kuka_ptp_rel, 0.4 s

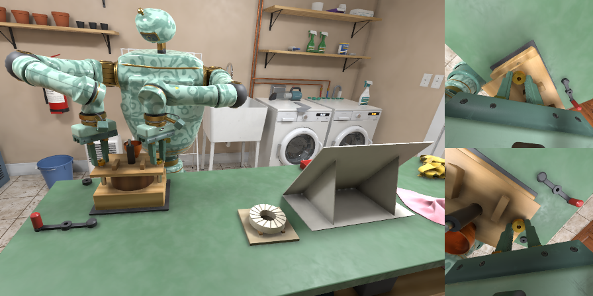R joints 109 37 -105 100 -112 96 -13, 496 -171 157, 0 0 -100, 72 -70 0, 25. L joints 94 11 -86 84 123 -113 -24, 493 4 157, 0 0 -100, 72 -69 0, 27. Torso joints 313. Base. Camera 1195 81 493, -91 18 -39, 17 98 6

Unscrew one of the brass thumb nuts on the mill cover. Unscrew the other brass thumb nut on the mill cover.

R: PTP_REL {A1 2.90, A2 -0.81, A3 -3.86, A4 0.06, A5 3.48, A6 -3.08, A7 -46.64}
R: GRIP(0.5)
L: PTP_REL {A1 6.19, A2 0.02, A3 -8.28, A4 0.19, A5 2.21, A6 9.19, A7 43.03}
L: GRIP(0.0)
